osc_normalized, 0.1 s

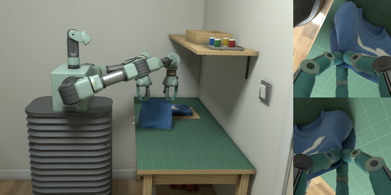R 568 99 176, -3 0 -100, 49 -87 -1, 3, tips 0 -10 146, 5 4 147, -10 6 146. L 418 100 174, 3 0 -100, 51 86 1, 3, tips 0 10 145, 4 -3 147, -11 -7 145. Base. Camera 301 -1573 672, 7 96 -28, 100 -7 3

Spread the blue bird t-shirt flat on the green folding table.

[0.000, -0.043, -0.047, 0.000, 0.000, 0.000, 0.58, 0.000, 0.000, 0.000, 0.000, 0.000, 0.000, 0.000, 0.000, 0.000, -0.002, -0.042, -0.048, 0.000, 0.000, 0.000, 0.65, 0.000, 0.000, 0.000, 0.000, 0.000, 0.000, 0.000, 0.000, 0.000, 0.000, 0.000, 0.000]
